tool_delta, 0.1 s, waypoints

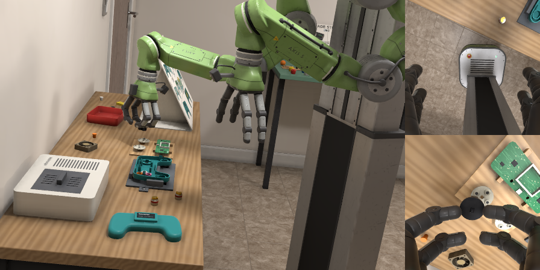R -145 522 1675, -9 99 -6, 69 2 -72, 24, tips 18 -20 131, 18 20 130, -18 16 129, -18 -16 129. L 127 364 1251, 0 100 0, -39 0 92, 126, tips 18 74 147, 18 -74 147, -18 -74 147, -18 74 147. Base. Camera 1380, 3 30 95, 99 -11 0

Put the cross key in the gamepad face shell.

R476524502495496456485t500503498i500496499m500501500r500499500 L501500500500500500500 B499500500
